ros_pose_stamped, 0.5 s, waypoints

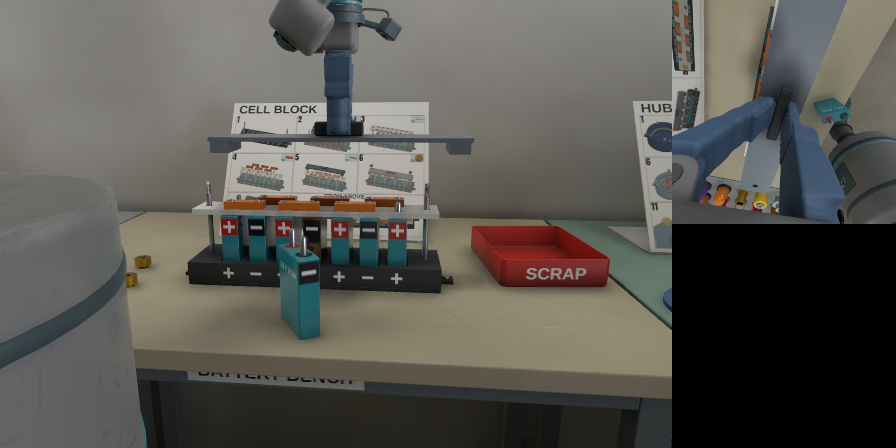R 409 -366 1037, 0 0 -100, -97 23 0, 13. Base. Camera -311 -275 1079, 96 -11 -25, -12 -99 -1
pose: {position: {x: 0.4090, y: -0.3659, z: 1.0374}, orientation: {x: -0.620, y: 0.785, z: 0.001, w: 0.001}}
gripper: {position: 0.0129}
base: {forward: 0.0000, left: 0.0000, turn_left: 0.000}

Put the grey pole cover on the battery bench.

pose: {position: {x: 0.3089, y: -0.4897, z: 0.9355}, orientation: {x: -0.620, y: 0.785, z: 0.001, w: -0.001}}
gripper: {position: 0.0000}
base: {forward: 0.0001, left: -0.0001, turn_left: 0.000}
